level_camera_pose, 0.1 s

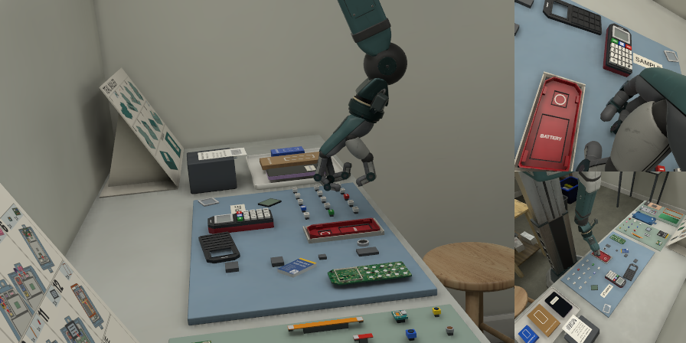R 136 371 1170, 16 97 -19, -93 22 31, 17, tips 17 24 106, 17 69 108, 6 43 74. Camera 1249, -2 26 96, 100 9 0
R534593542516597481407522531017t500500500i500500500m500500500

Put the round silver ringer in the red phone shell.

R534596542516597481408521531017t500500501i499500500m500500501
